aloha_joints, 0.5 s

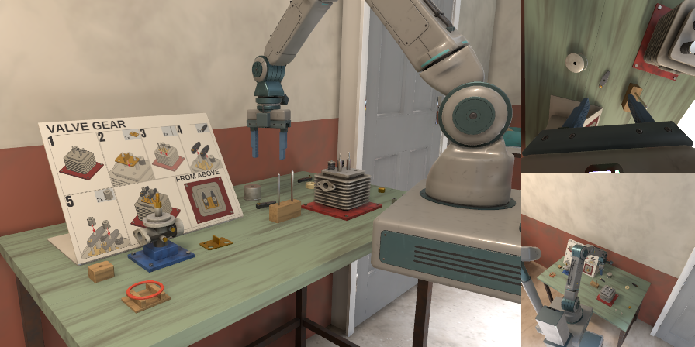R joints -4 31 -16 104 12 47 64, 556 -70 155, -1 0 -100, -99 -15 1, 70. Torso joints 535. Base. Camera -27 839 336, 54 -81 -21, -83 -56 0
[-0.076, 0.546, -0.285, 1.807, 0.204, 0.826, 1.110, 0.64, 0.535, 0.000, 0.000, 0.000]

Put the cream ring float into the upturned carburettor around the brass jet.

[0.305, 0.648, -0.164, 1.647, 0.127, 0.867, 0.489, 0.64, 0.535, 0.000, 0.000, 0.000]
